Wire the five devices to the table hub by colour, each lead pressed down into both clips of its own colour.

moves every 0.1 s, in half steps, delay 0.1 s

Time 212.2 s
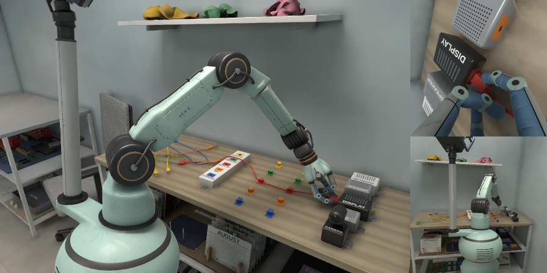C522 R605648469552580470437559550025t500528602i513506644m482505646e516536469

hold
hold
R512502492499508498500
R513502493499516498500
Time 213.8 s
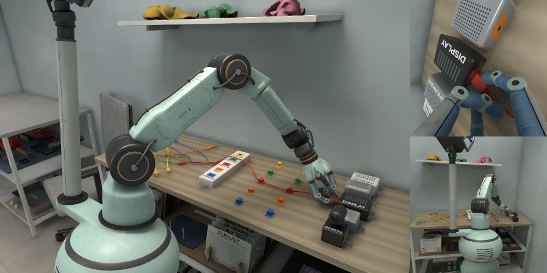C522 R606648469550580467440559553025t500528602i513506644m482505646e517537470

hold
hold
R509502488499494498500
R508502487499486498500
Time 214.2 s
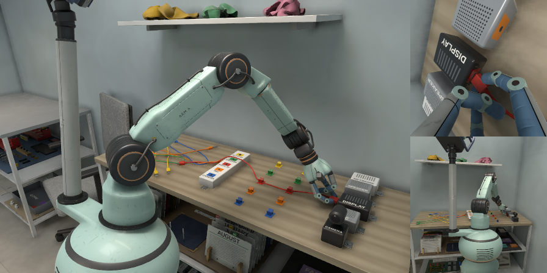C522 R606648469550581469438559553025t500528602i513506644m482505646e516537469

R509502484499482498500
R510502486499482498500
R508504487
hold
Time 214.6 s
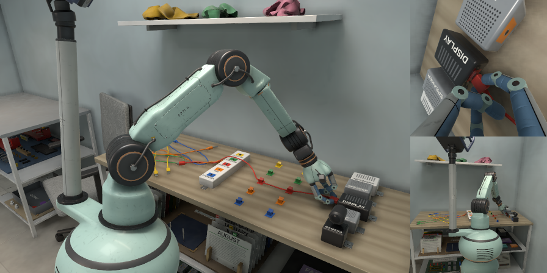C522 R605648469554580475433559545025t500528602i512507644m481505647e516535467

R511502490498508501500
R512502492498516501500
R513502493499526498500
R513502493499534498500
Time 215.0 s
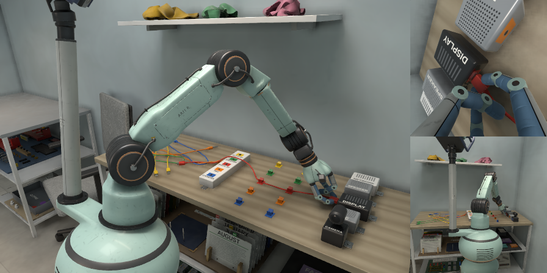C522 R605648469553580473435559547025t500528602i512507644m481505647e516535468

R514502493497530499500
R512504492498522501500
R511502490500514500500
R511502488499504498500
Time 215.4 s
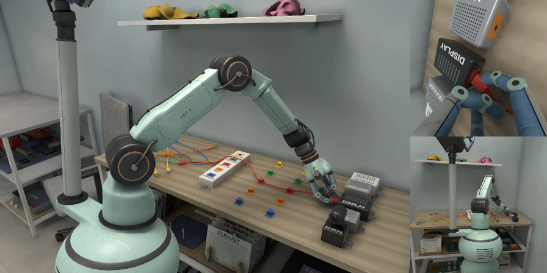C522 R606648469546580462445559559025t500528602i513506644m482506646e517540471

R510502486497494499500
R509504484497486499500
R509504484499476498500
R509502482499468498500
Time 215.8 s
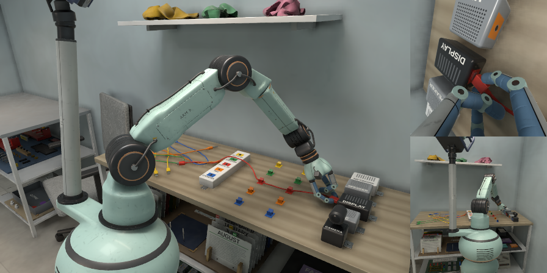C522 R606648469548580464443560557025t500528602i513506644m482506646e517539470

R509502482500472500500
R510502486498480501500
R512502487497490499500
hold
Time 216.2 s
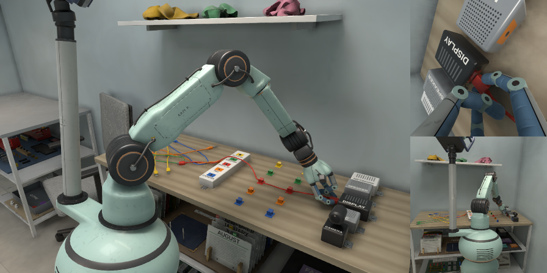C522 R606648468554580475433560545025t500528602i512507644m482506646e516535467

R513502489499508498500
R514502491500518500500
R514502493500526500500
R514502493497532499500
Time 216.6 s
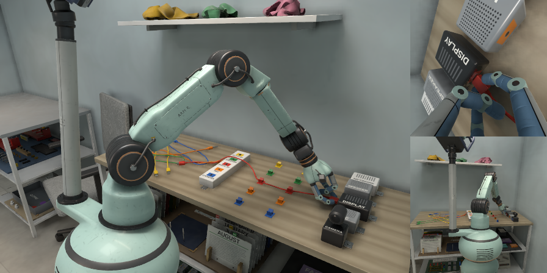C522 R606648468553580472435560548025t500528602i512507644m481506647e516536468

R511502494497530499500
R509502495499522498500
R508502493500512500500
hold
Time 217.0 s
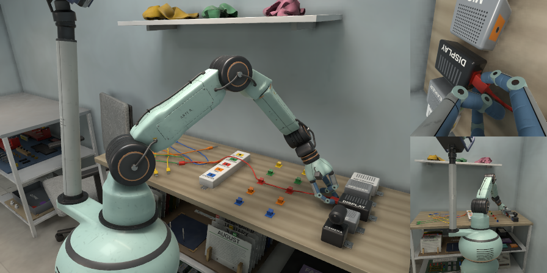C522 R606648468547580462446560559025t500528602i514505644m483507646e518540470

R507502489499494498500
R507502489499486498500
R507500489498484501500
R507500489498484501500
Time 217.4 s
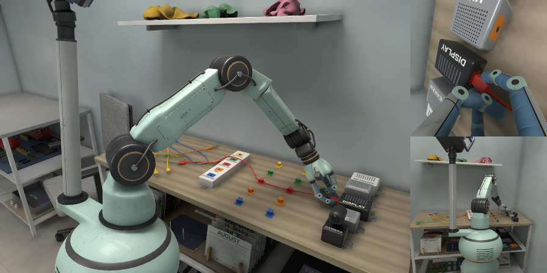C522 R606648468548580464444560557025t500528602i514504644m483506646e517539470

R507500489499490498500
R507500491499496498500
hold
hold
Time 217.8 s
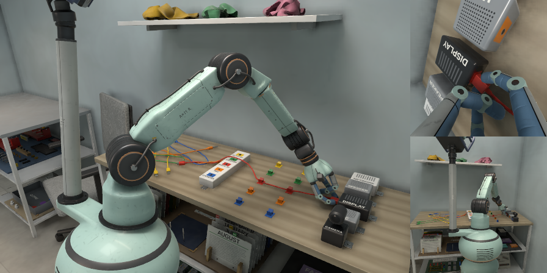C522 R606648468551580468439560552025t500528602i514505644m483506646e517537469

R504502494
R501504497
R498504501
R497504503
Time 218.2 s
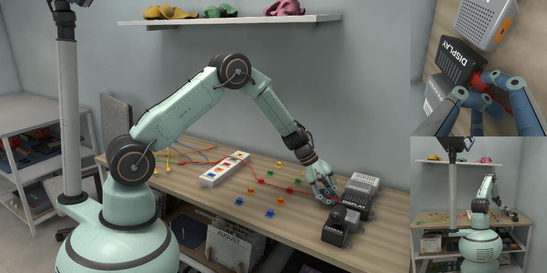C522 R606648468551580468439560552024t500528602i513504644m482504646e517537469

hold
hold
hold
hold
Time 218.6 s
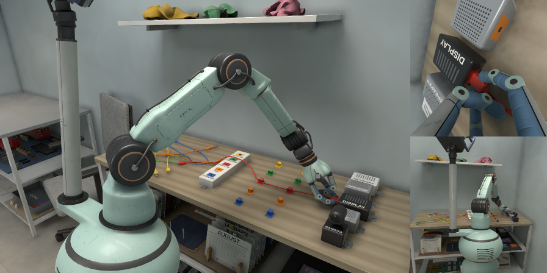C522 R606649469551579467440560552024t500528602i514501644m483502645e517537470

Ri497501497m505501497
Ri510506498m490506498
Ri510506498
Ri510506497m490506497
Ri508507502m496505502
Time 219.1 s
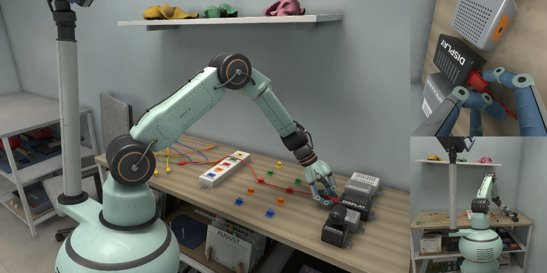C522 R606649469551579467440560552035t500528602i521505641m475506643e517537470

Ri501505504m502504503
Ri497504505m505503504
Rm505502502
hold
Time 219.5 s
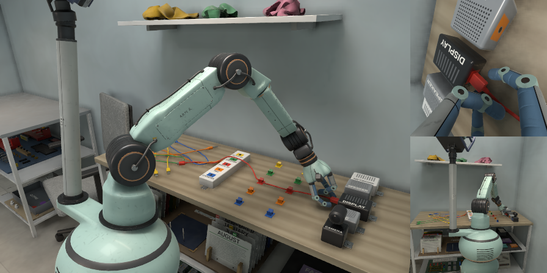C522 R606649469551579467440560552039t500528602i524512645m476512646e517537470

Ri498500501m502500500
hold
Rm501500500
R500496500
R500472500
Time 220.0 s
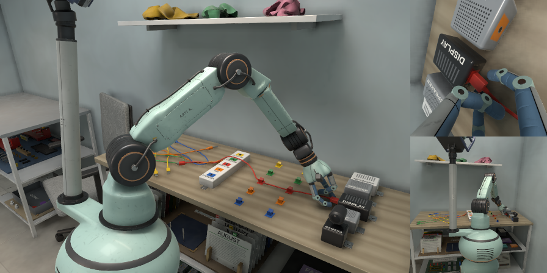C522 R606649469551579467440560552036t500528602i521512647m478512647e517537470

R496448501
R483436512501506502500
R465440527501514502500
R435460551498528501500
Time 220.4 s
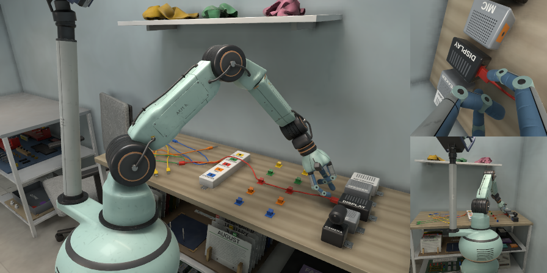C522 R603638470550580466441560554036t500528602i521512647m478512647e512532469

R411482567499542503500
R397490581499554503500
R388492586499560503500
R388494586499564504500
